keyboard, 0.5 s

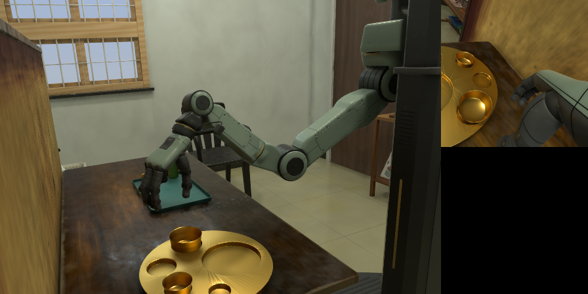R -148 348 829, -1 100 -1, -73 -1 -68, 76, tips 19 8 149, 31 104 150, 8 104 150, -13 48 79. Base. Camera 1185, -1 25 97, 100 5 0

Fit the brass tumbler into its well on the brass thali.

> a18 r7 w113 e1
